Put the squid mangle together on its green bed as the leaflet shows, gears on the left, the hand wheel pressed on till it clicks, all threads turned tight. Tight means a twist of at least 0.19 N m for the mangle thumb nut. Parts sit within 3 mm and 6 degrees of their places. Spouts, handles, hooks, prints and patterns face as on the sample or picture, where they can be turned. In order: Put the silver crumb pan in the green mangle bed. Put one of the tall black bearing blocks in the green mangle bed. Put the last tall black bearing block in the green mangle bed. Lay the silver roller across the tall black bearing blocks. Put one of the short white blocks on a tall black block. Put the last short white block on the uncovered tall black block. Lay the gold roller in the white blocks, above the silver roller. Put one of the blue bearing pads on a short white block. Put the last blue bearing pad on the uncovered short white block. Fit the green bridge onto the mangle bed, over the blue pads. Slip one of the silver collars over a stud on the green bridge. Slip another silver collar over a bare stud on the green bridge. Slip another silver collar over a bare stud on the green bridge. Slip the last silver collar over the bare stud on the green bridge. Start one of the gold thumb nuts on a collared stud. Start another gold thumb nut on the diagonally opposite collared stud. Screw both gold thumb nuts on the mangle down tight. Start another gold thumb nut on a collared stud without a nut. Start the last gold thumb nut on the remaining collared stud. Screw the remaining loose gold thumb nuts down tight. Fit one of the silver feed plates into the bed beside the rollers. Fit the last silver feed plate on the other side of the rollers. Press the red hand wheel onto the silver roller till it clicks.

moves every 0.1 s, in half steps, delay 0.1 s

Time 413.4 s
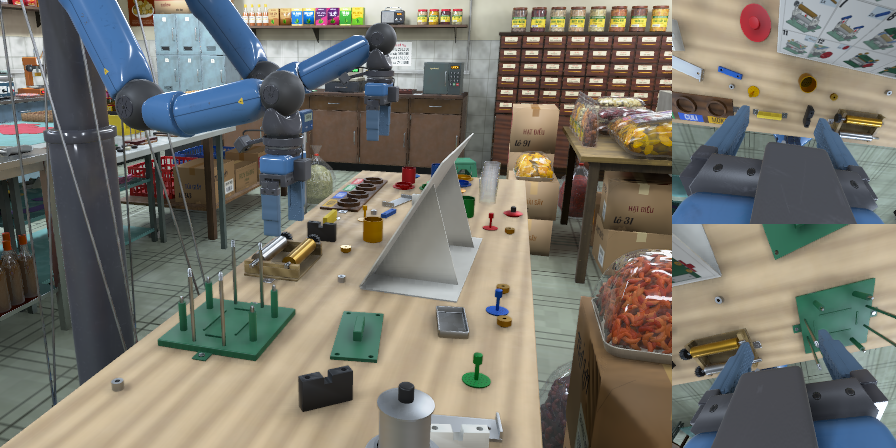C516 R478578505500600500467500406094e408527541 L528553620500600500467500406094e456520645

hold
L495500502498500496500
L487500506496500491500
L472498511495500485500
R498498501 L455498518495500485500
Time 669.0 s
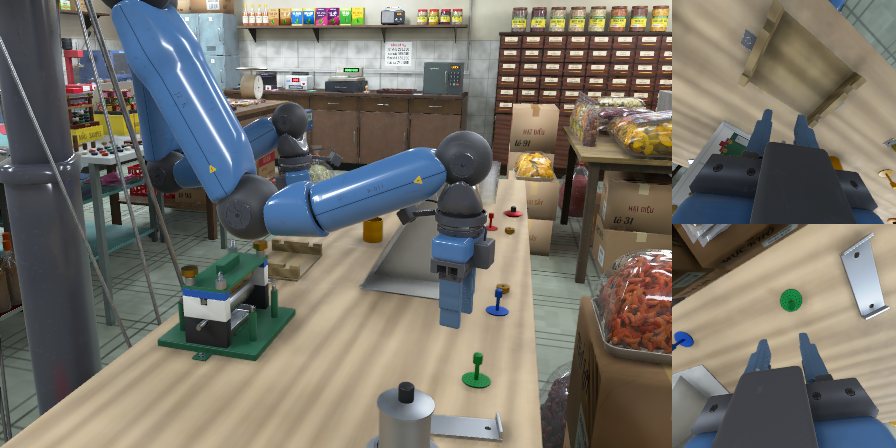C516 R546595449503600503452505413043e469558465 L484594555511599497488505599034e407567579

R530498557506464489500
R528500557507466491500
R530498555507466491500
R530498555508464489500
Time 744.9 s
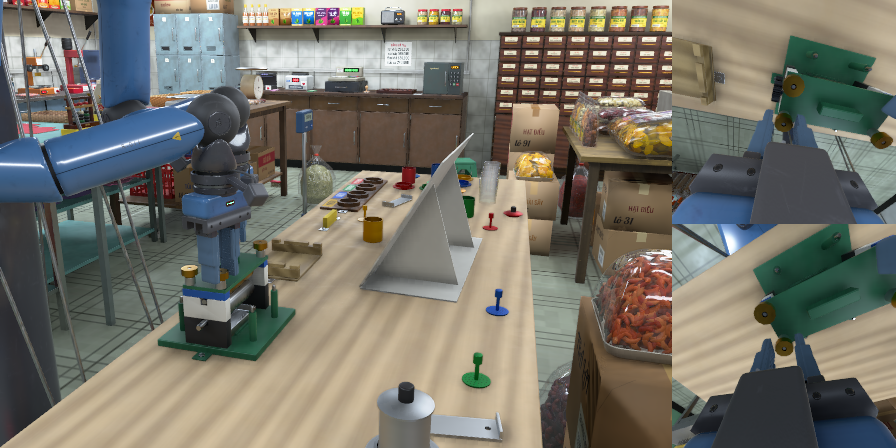C516 R458584459500600500543500590031e387536424 L456584498500600500484500401031e396536550

L500500500500478500500
hold
R500498500500500500500
hold
R500500500500500500469 L500500500500500500469
hold
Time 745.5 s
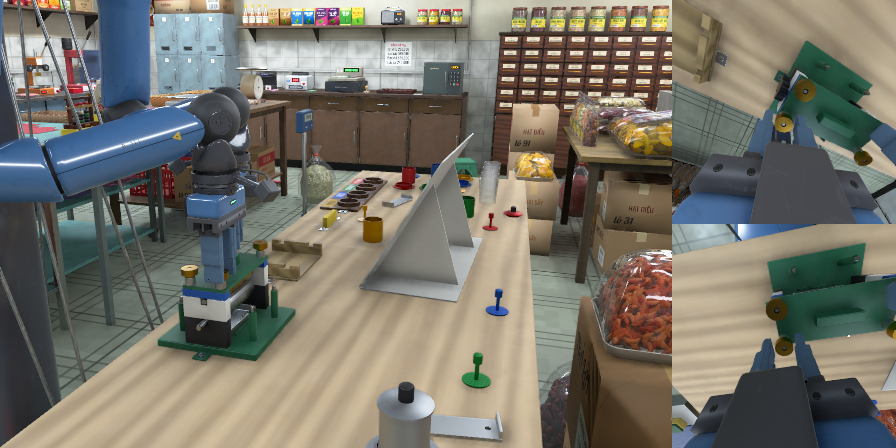C516 R458584459499600500526500597031e387536424 L456584498500600500502500400031e396536550

hold
hold
hold
hold
R500498500500508500500 L500498500500508500500
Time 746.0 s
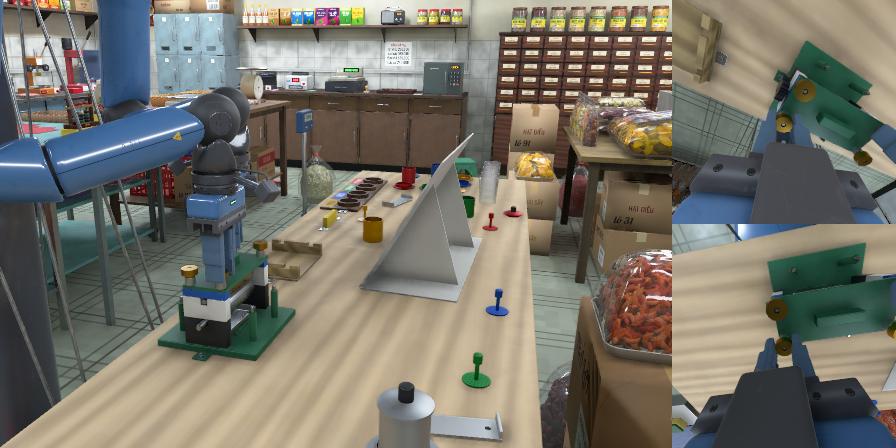C516 R458584459499600500526500597023e387536424 L456584498500600500503500400023e396536550

R500498500500544500500 L500498500500544500500
R500498500500582500500 L500498500500582500500
R500498500500600500500 L500498500500600500500
R500498500500604500500 L500498500500604500500
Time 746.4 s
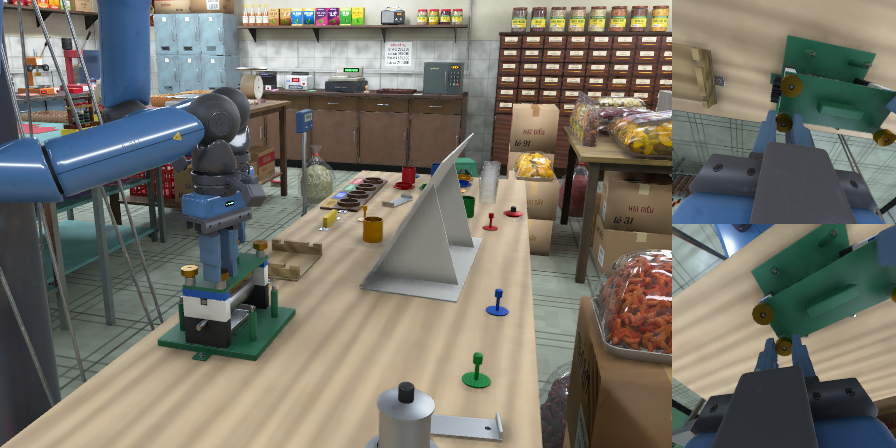C516 R458584459499600500563500578023e387536424 L456584498500600500461500408023e396536550

R500498500500604500500 L500498500500604500500
R500498500500604500500 L500498500500604500500
R500498500500604500500 L500498500500604500500
R498498500500604500500 L500498500500604500500
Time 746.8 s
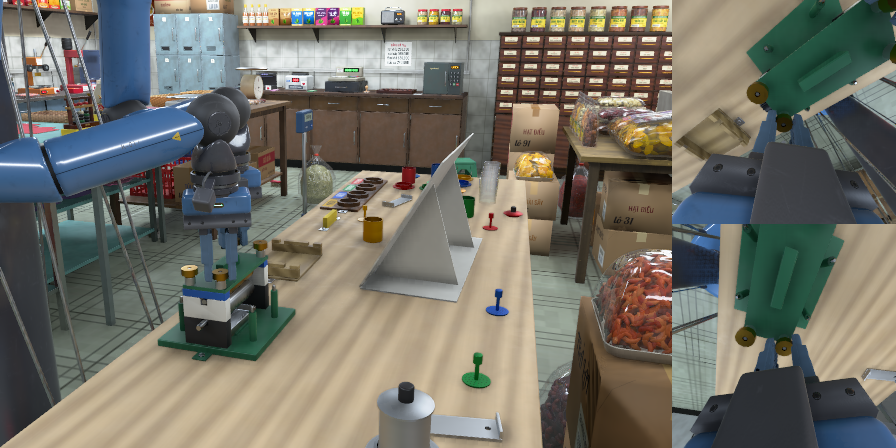C516 R458584459500600500599500510023e387536424 L456584498500600500408500462023e396536550

R498498500500606500500 L500498502500604500500
R498498500500606500500 L500498502500604500500
R498498500500604500500 L500498502500604500500
R498498500500604500500 L500498502500604500500
